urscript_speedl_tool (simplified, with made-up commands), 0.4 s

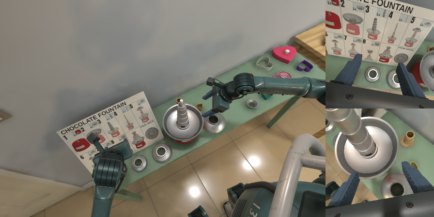R 103 693 404, -55 83 10, 14 -2 99, 80. L -247 600 206, -26 77 59, 91 -1 41, 64. Base. Camera 918, -11 86 50, 99 13 0

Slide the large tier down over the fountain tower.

right: speedl(in_tool([-0.200, 0.041, 0.093, -0.16, 0.35, 0.24]), a=5)
right: rq_move(70)
left: speedl(in_tool([0.000, 0.000, 0.000, 0.00, 0.00, 0.00]), a=5)
left: rq_move(106)
set_base([0.000, 0.000, 0.000])
